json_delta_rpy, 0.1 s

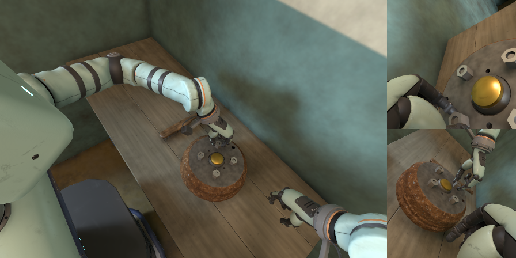R 487 -239 172, 0 -1 -100, 28 96 -1, 19, tips 13 17 105, 13 62 105, 5 36 62. L 521 -3 119, -1 0 -100, -64 77 0, 4, tips 14 -28 104, 13 -53 105, 5 -37 56. Base. Camera 233 -165 632, 41 40 -82, 78 -61 10

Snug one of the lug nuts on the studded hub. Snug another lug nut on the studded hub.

{"left": {"position": {"x": -0.1, "y": 1.1, "z": 0.5}, "rotation": {"roll": 0.0, "pitch": 0.0, "yaw": -4.9}, "grip": 0.00, "middle": {"middle_x": 0.1, "middle_y": -0.1, "middle_z": -1.5}}}
